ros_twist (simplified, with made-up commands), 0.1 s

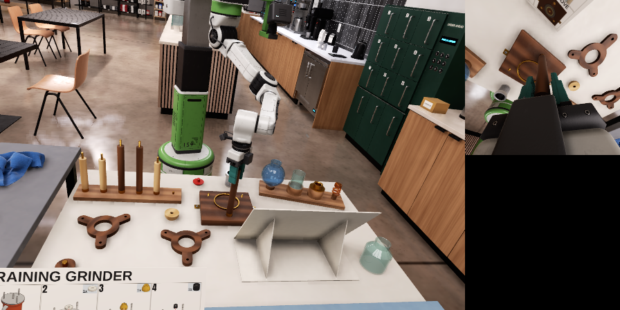R 935 -128 210, 0 0 -100, 57 -82 0, 35. Base. Camera 1796 -602 818, -79 41 -47, 39 91 15

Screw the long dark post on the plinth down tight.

twist: {linear: {x: -0.005, y: 0.001, z: 0.000}, angular: {x: 0.00, y: 0.00, z: 2.02}}
gripper: {position: 0.035}
cmd_vel: {linear: {x: 0.000, y: 0.000}, angular: {z: 0.00}}
